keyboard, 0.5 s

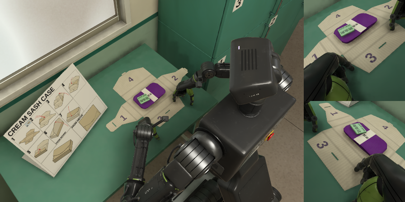R 155 1207 807, -1 93 -36, -94 12 32, 51, tips 15 2 125, 16 91 126, 6 44 74, -10 40 66, -21 39 59. L 6 1208 637, 36 93 5, 42 -12 -90, 50, tips 15 -2 124, 15 -91 125, 7 -43 74, -10 -41 66, -22 -39 59. Base. Camera 2028, 0 83 56, 100 0 0

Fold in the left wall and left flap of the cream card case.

R> d22 r1 s50 e5 x1 L> d8 r1 s36 e5 x1 index 0 -2 0
